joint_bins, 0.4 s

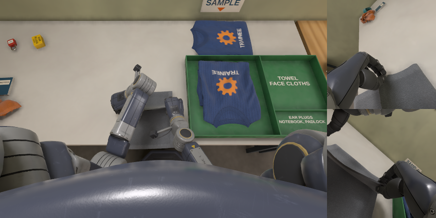R joints 12 -26 -35 89 -85 -15 76, 382 -22 62, 44 7 -90, 88 16 44, 0, tips 15 38 125, 20 51 126, 3 49 126, -12 47 122, -28 49 110. L joints -60 11 41 79 -44 -102 110, 383 190 62, 0 3 -100, 7 -100 -3, 0, tips 14 -44 122, 21 -57 125, 4 -57 125, -13 -52 122, -27 -53 109. Torso joints 734. Base. Head 0 69. Camera 88 0 769, 36 0 -93, 0 -100 0

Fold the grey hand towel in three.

92 132 145 111 47 110 227 0 128 128 128 128 128 128 128 128 128 128 128 128 128 128 128 120 120 127 123 137 129 144 0 128 128 128 128 128 128 128 128 128 128 128 128 128 128 128 128 128 128 128 128 128
